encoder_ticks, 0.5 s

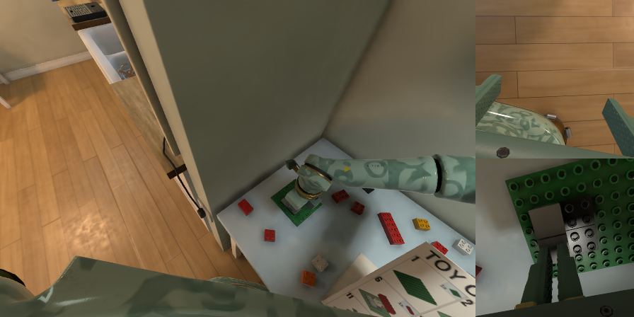R joints 80 32 -112 103 -134 76 13, 400 -138 779, 0 -1 -100, 71 -70 0, 8. L joints -38 2 -1 74 -10 -52 -21, -59 315 513, -20 30 -93, 84 55 0, 110. Torso joints 335. Base. Camera 139 12 1362, 58 10 -81, 16 -99 0
2960,2406,770,3219,519,2915,2192,8,1621,2074,2033,2891,1935,1454,1804,110,335,0,0,2048

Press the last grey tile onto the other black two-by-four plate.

2946,2400,768,3200,515,2903,2191,9,1621,2073,2034,2892,1936,1452,1803,110,335,0,0,2048
